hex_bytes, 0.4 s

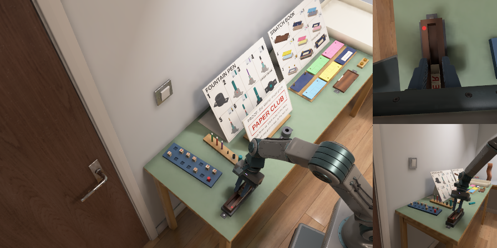R 123 1322 601, -32 88 -35, -73 1 69, 23. Base. Camera 1389, -6 81 58, 100 7 0

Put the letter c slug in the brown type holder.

865AFB72D6058AFB5BCAB800800800
